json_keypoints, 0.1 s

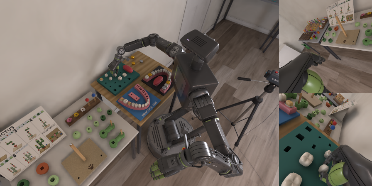R 506 -401 47, 0 0 -100, 79 61 0, 6, tips 15 32 124, 16 64 125, 6 44 68, -9 40 60, -21 39 54. L 334 486 327, 0 0 -100, -100 0 0, 96, tips 15 12 123, 21 -106 124, 4 -106 125, -13 -107 122, -28 -104 102. Base. Camera 487 647 1124, -12 -59 -80, -98 18 1
{"right": {"points": [505.7, -401.9, 167.2, 495.3, -409.4, 47.1, 516.0, -393.3, 47.2], "thumb": [15.4, 32.5, 124.2], "index": [15.7, 63.8, 125.3], "middle": [6.3, 43.7, 67.8], "ring": [-9.5, 39.9, 59.8], "little": [-20.6, 39.1, 54.3]}, "left": {"points": [334.4, 485.8, 447.5, 276.2, 485.8, 327.6, 392.2, 485.7, 327.4], "thumb": [15.0, 12.0, 123.1], "index": [21.1, -105.6, 124.2], "middle": [4.0, -106.2, 125.3], "ring": [-12.6, -106.9, 121.5], "little": [-28.2, -104.4, 102.2]}, "base": [0.0, 0.0, 0.000]}

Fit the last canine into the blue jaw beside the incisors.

{"right": {"points": [505.3, -401.3, 190.2, 497.3, -407.0, 70.2, 512.9, -394.5, 70.2], "thumb": [16.2, 40.3, 122.1], "index": [16.5, 57.4, 123.8], "middle": [6.3, 43.7, 64.8], "ring": [-9.6, 40.1, 58.2], "little": [-20.6, 40.1, 52.3]}, "left": {"points": [334.4, 485.7, 447.5, 276.3, 485.6, 327.6, 392.3, 485.6, 327.4]}}
